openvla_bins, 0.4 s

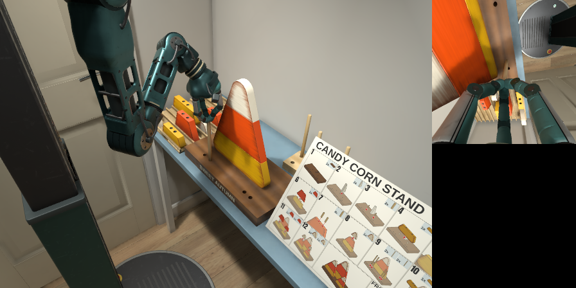R -26 -83 991, 10 75 66, -99 0 15, 0, tips 0 -7 152, 7 4 153, -7 4 152. Base. Camera 780, -2 -78 -63

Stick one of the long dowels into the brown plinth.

129 123 125 128 128 128 0 128 128 128 128 128 128 128 128 128 128 128 128
